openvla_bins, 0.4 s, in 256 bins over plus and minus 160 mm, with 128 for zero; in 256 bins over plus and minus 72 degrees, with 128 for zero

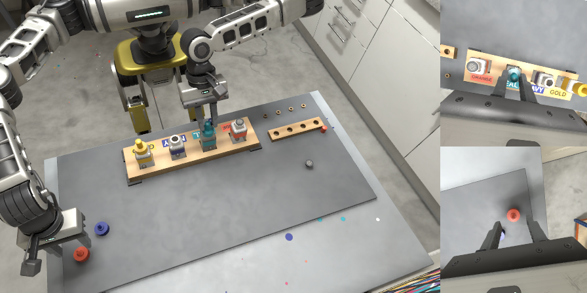R -332 227 669, 2 62 79, -95 26 -18, 52. L -32 -60 772, 9 76 65, -95 26 -18, 24. Base. Camera 763, 2 -53 -85

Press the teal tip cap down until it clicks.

128 128 128 128 128 128 121 128 125 121 142 124 130 54 128 128 128
